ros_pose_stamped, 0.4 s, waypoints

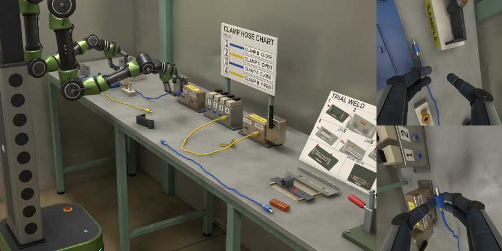R 591 -321 125, 50 1 -87, -87 -1 -50, 10, tips 0 -13 144, 12 13 146, -12 14 146. L 572 286 117, 53 11 -84, 82 -29 49, 29, tips 0 24 145, 12 -23 146, -12 -23 147. Base. Camera -762 -2736 976, 47 81 -35, 86 -50 0
right_pose: {position: {x: 0.5905, y: -0.3215, z: 0.1255}, orientation: {x: -0.687, y: 0.679, z: -0.180, w: 0.184}}
right_gripper: {position: 0.0100}
right_thumb: {thumb_x: 0.0000, thumb_y: -0.0133, thumb_z: 0.1444}
right_index: {index_x: 0.0115, index_y: 0.0134, index_z: 0.1463}
right_middle: {middle_x: -0.0115, middle_y: 0.0142, middle_z: 0.1461}
left_pose: {position: {x: 0.5720, y: 0.2862, z: 0.1174}, orientation: {x: 0.762, y: 0.582, z: 0.258, w: 0.122}}
left_gripper: {position: 0.0291}
left_thumb: {thumb_x: 0.0000, thumb_y: 0.0237, thumb_z: 0.1453}
left_index: {index_x: 0.0115, index_y: -0.0225, index_z: 0.1462}
left_middle: {middle_x: -0.0115, middle_y: -0.0225, middle_z: 0.1466}
base: {forward: 0.0000, left: 0.0000, turn_left: 0.000}

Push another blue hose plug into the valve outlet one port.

right_pose: {position: {x: 0.5904, y: -0.3192, z: 0.1265}, orientation: {x: -0.687, y: 0.679, z: -0.179, w: 0.184}}
right_gripper: {position: 0.0000}
right_thumb: {thumb_x: 0.0000, thumb_y: 0.0059, thumb_z: 0.1359}
right_index: {index_x: 0.0115, index_y: -0.0054, index_z: 0.1374}
right_middle: {middle_x: -0.0115, middle_y: -0.0017, middle_z: 0.1391}
left_pose: {position: {x: 0.5717, y: 0.2884, z: 0.1169}, orientation: {x: 0.761, y: 0.582, z: 0.258, w: 0.122}}
left_gripper: {position: 0.0296}
left_thumb: {thumb_x: 0.0000, thumb_y: 0.0241, thumb_z: 0.1447}
left_index: {index_x: 0.0115, index_y: -0.0228, index_z: 0.1462}
left_middle: {middle_x: -0.0115, middle_y: -0.0228, middle_z: 0.1465}
base: {forward: -0.0001, left: -0.0127, turn_left: 0.001}
